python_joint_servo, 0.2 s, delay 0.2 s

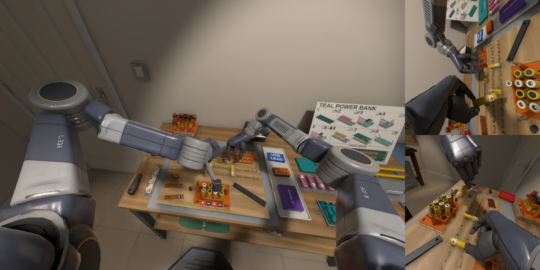R joints 20 79 -90 40 126 -89 -64, 522 -89 925, -42 -1 -91, 0 100 -1, 11, tips 15 28 124, 15 65 125, 6 43 74, -10 41 66, -21 39 59. L joints 24 105 -103 117 53 -68 49, 450 41 1001, 30 35 -88, -68 73 6, 4, tips 15 -34 124, 15 -61 125, 7 -45 63, -10 -43 56, -22 -42 51. Torso joints 592. Base. Camera 116 12 1458, 71 9 -69, 13 -99 0
right.servo_j([0.345, 1.371, -1.579, 0.705, 2.193, -1.553, -1.120])
right.gripper.move(0.011)
right.move_thumb(0.015, 0.028, 0.124)
right.move_index(0.015, 0.065, 0.125)
right.move_middle(0.006, 0.043, 0.074)
right.move_ring(-0.010, 0.041, 0.066)
right.move_little(-0.021, 0.039, 0.059)
left.servo_j([0.412, 1.828, -1.795, 2.037, 0.924, -1.188, 0.855])
left.gripper.move(0.004)
left.move_thumb(0.015, -0.034, 0.124)
left.move_index(0.015, -0.061, 0.125)
left.move_middle(0.007, -0.045, 0.063)
left.move_ring(-0.010, -0.043, 0.056)
left.move_little(-0.022, -0.042, 0.051)
torso.move(0.592)
base.move(0.000, 0.000, 0.000)

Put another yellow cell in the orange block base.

right.servo_j([0.345, 1.370, -1.580, 0.706, 2.193, -1.551, -1.121])
right.move_index(0.015, 0.064, 0.125)
right.move_middle(0.006, 0.044, 0.074)
right.move_ring(-0.010, 0.041, 0.065)
left.servo_j([0.080, 1.817, -1.893, 1.991, 0.892, -1.587, 1.108])
left.gripper.move(0.000)
left.move_thumb(0.017, -0.051, 0.118)
left.move_index(0.018, -0.043, 0.119)
left.move_little(-0.021, -0.041, 0.051)
